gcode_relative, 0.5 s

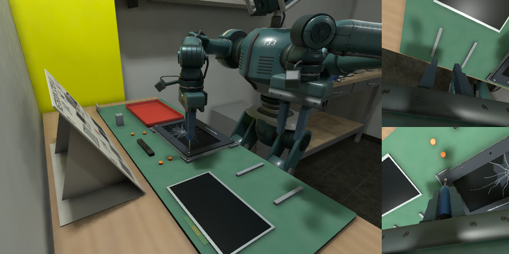R 512 135 114, 1 0 -100, -30 -96 0, 17. L 398 378 181, 0 0 -100, 15 -99 0, 30. Base. Camera 834 639 392, -49 -77 -41, -84 53 2

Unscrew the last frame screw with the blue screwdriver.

T1 G91 G1 X0.0 Y0.0 Z0.0 A0.0 B0.2 C-56.1 S0.0
